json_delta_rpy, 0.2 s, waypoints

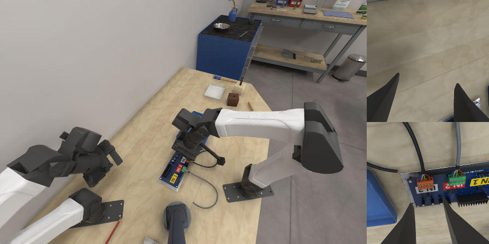R 211 -84 872, 18 32 -93, -86 50 1, 39. L 234 253 932, 41 -15 -90, 46 -82 35, 75. Camera -83 -11 1442, 65 -9 -76, -14 -99 0

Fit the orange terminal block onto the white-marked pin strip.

{"right": {"position": {"x": -4.6, "y": -5.7, "z": 36.5}, "rotation": {"roll": 0.4, "pitch": -0.5, "yaw": 0.5}, "grip": 0.52}}
